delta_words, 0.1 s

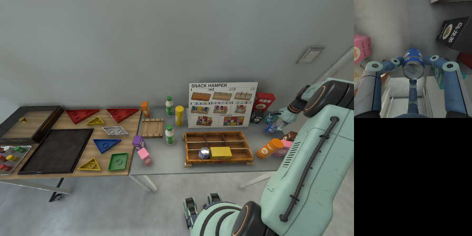R 622 614 428, 1 100 0, 52 0 85, 46, tips 0 -30 146, 28 16 146, -27 16 146. Base. Camera 1490, 0 78 63, 100 0 0

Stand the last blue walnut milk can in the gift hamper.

R left 10 up 22 near 6 tipaway 0 close 15t500513495i484490493m515491494 B500500500
